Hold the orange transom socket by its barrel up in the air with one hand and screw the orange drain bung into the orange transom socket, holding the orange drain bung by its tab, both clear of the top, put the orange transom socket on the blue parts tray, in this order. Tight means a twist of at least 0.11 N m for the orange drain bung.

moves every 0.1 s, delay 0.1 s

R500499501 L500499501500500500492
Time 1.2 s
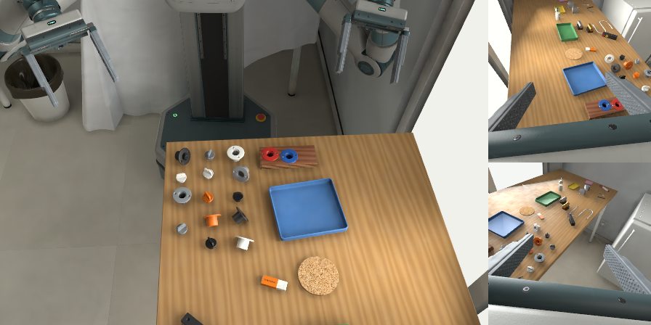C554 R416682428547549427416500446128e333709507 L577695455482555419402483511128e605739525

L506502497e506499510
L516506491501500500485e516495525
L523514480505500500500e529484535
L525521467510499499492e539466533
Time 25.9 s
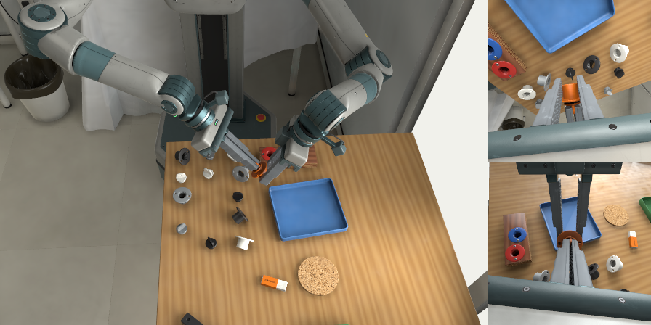C554 R510731413567571479458513410003e389666464 L515739411456590497482488402027e586711481

R499499501546549485500 L499499502499499500500
R500499501546549486500 L499499502498499501500
R500499501546549486500 L499499501
R500499501546550486500 L499499501499499501500
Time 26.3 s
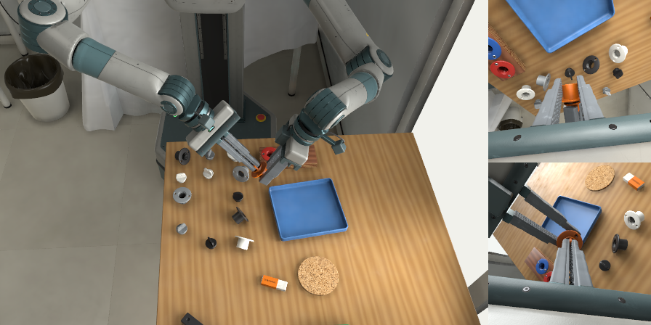C554 R510731413567571479428556459003e390663464 L515739411455589495484487402027e587711481

R499499501547551485500 L499499501499499500500
R499499501548551485500e508486500 L499498502498499500500
R499499501548551485500
R499499501548551485500 L499498501499499501500
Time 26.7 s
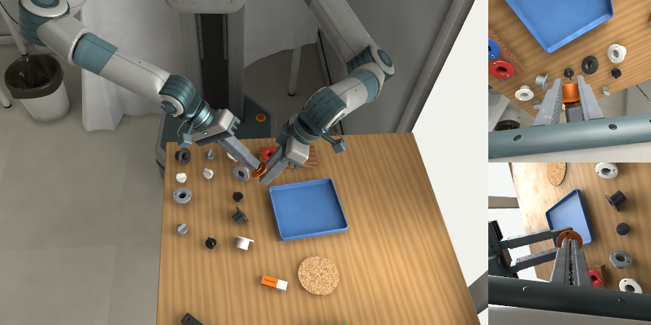C554 R510731413567571479440569540003e391658464 L515739411455589493485485402027e588712482

R500499501548552485500 L499499501499499501500
R499499501548552486500
R499499501548551486500 L499498501499499500500
R499499501543546487500 L499498501499498500500
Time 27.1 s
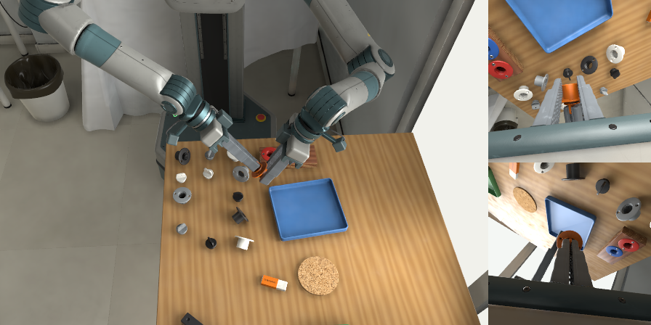C554 R510731413567571478503527596003e396648465 L515739411454589492486484402027e588712483

R499499501537540488500
R499499501532534490500e514486502 L498499501499499500500
R499499501523524493500
R499499501512513497500
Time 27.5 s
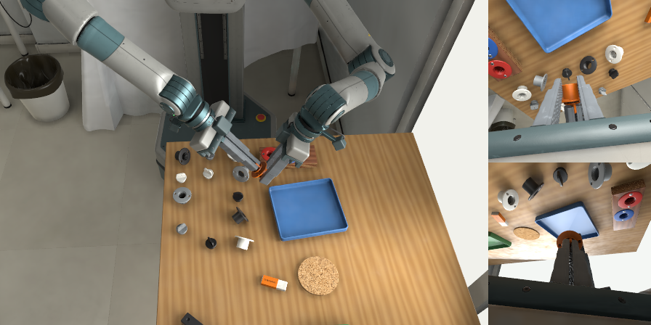C554 R510731413567571479545484588003e400642466 L515739411454588490488483402027e589713483

hold
hold
hold
R500499501500500500531
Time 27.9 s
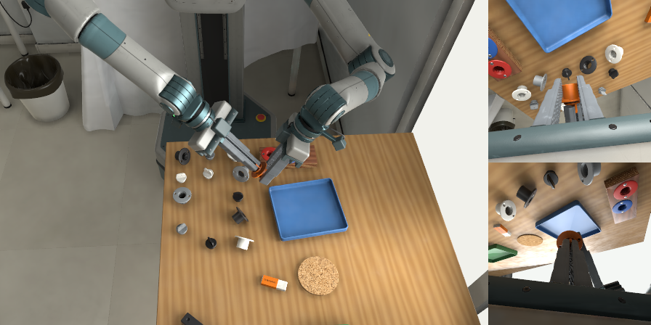C554 R510731413567571479548481585003e401641466 L515739411454588490488483402027e589713483

hold
hold
hold
R499499501494494502500
R499499502479478507500
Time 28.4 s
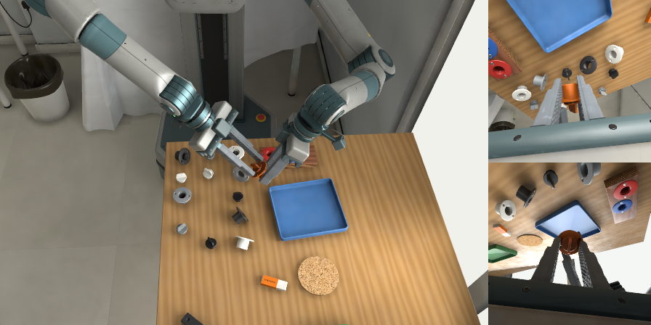C554 R510731413567571479548480585034e401641466 L515739411454588490488483402027e589713483

R499499502464462511500 L500498501501501500500
R498499501455452514500
R498499501452449514500 L499499501501501500500
R499498501451449514500 L498499501501501499500
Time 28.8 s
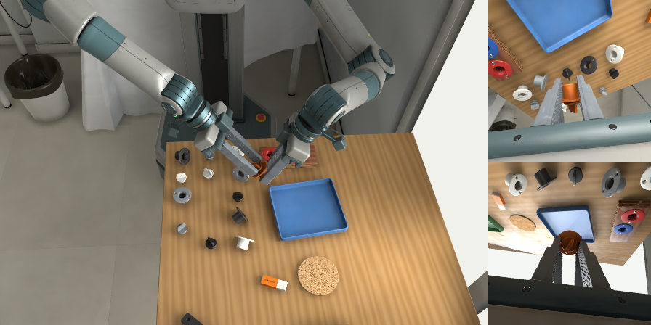C554 R510731413566572479514516598034e398645465 L515739411454589491487484402027e589712483

R499499501451449514500 L499499502501501499500
R500499501451449514500 L499498502501502499500
R499499501452449515500
R499499501452449515500 L499499501501501500500
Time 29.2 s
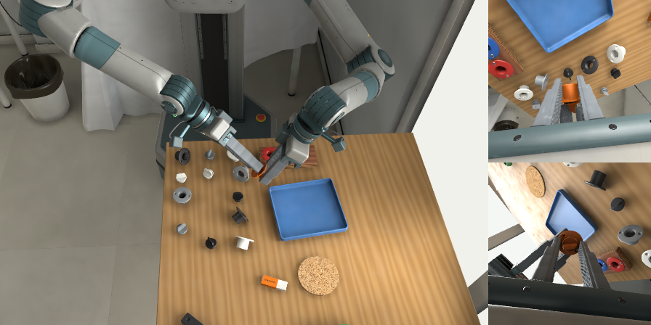C554 R510731413567571478453563561034e394653464 L515739411455589493486485402027e588712482

R499499502452450514500 L499499501501501500500
R499499502452450514500 L499499501501501500500
R499499501453451514500 L499498501501501499500
R499499501454451514500 L499498501501501499500
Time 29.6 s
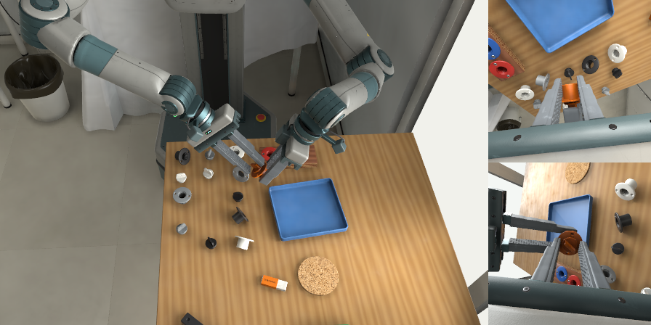C554 R510731413567571478426564482034e391661464 L515739411455589495484486402027e587711482

R499499501454451514500e499514499 L500498501501501499500
R500499502454451514500 L500499501501502500500
R500499502454451514500 L499499501501502500500
R500498502454451514500 L499499502
